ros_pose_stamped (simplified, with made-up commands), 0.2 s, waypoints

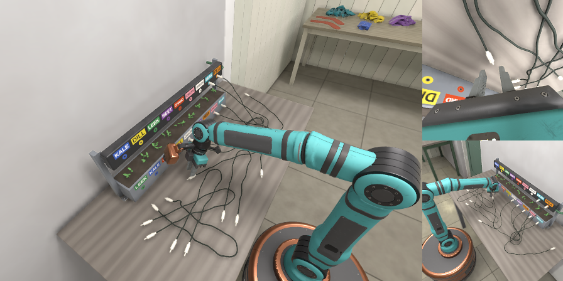R 616 205 61, 10 35 -93, -96 26 0, 28. Camera 128 497 833, 53 -45 -72, -66 -75 -2
pose: {position: {x: 0.6161, y: 0.2054, z: 0.0609}, orientation: {x: -0.596, y: 0.781, z: 0.112, w: 0.149}}
gripper: {position: 0.0284}

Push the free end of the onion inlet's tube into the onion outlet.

pose: {position: {x: 0.6165, y: 0.2041, z: 0.0517}, orientation: {x: -0.595, y: 0.782, z: 0.113, w: 0.149}}
